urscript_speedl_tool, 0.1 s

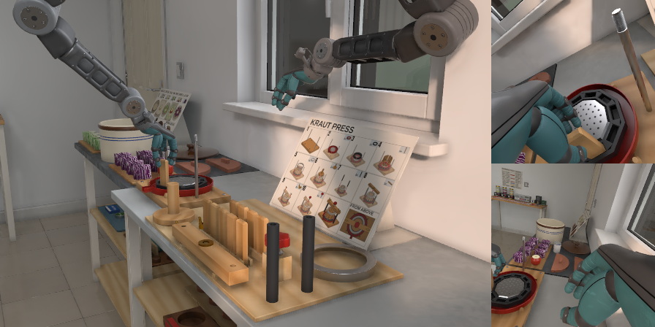R 99 154 1450, -45 89 5, -28 -20 94, 20, tips 15 29 124, 23 64 125, 6 64 126, -10 40 66. L -256 342 1508, -1 100 2, -65 1 -76, 27, tips 15 -26 125, 24 -68 126, 6 -67 126, -10 -41 64. Base. Camera 466, 0 22 97, 100 0 0

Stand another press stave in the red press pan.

speedl(in_tool([0.000, 0.000, 0.000, 0.00, 0.00, 0.00]), a=5) # right
rq_move(202) # right
set_thumb([0.000, 0.000, 0.000]) # right
set_index([0.000, 0.000, 0.000]) # right
set_middle([0.000, 0.000, 0.000]) # right
set_ring([0.000, 0.000, 0.000]) # right
speedl(in_tool([0.006, 0.006, -0.071, 0.00, 0.00, 0.00]), a=5) # left
rq_move(185) # left
set_thumb([0.000, 0.000, 0.000]) # left
set_index([0.000, 0.000, 0.000]) # left
set_middle([0.010, 0.001, 0.000]) # left
set_ring([0.000, 0.000, 0.000]) # left
set_base([0.000, 0.000, 0.00])
